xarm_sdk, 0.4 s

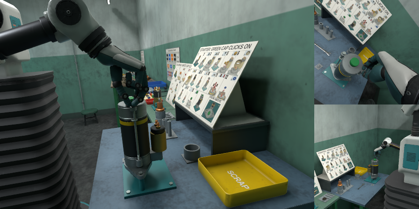R 483 -490 252, 2 -2 -100, 99 16 1, 0, tips 16 39 124, 24 56 126, 6 51 124, -10 42 56, -22 41 51. Base. Camera 460 -960 361, 17 95 -25, 98 -20 -7
arm.set_servo_cartesian([483.0, -489.6, 252.0, 179.2, 1.3, 99.1])
arm.set_gripper_position(0)
arm.move_thumb(16.1, 39.3, 124.2)
arm.move_index(23.5, 56.4, 125.9)
arm.move_middle(6.1, 51.1, 123.9)
arm.move_ring(-9.8, 42.2, 56.4)
arm.move_little(-21.8, 41.1, 51.3)
base.move(0.0, 0.0, 0.0)

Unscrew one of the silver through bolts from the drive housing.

arm.set_servo_cartesian([483.4, -492.0, 249.7, 180.1, 1.8, 139.1])
arm.move_thumb(13.1, 48.3, 121.2)
arm.move_index(22.8, 49.1, 123.8)
arm.move_middle(6.1, 49.0, 123.9)
arm.move_ring(-10.8, 43.2, 55.4)
arm.move_little(-21.8, 42.1, 51.3)
base.move(0.0, 0.1, 0.0)
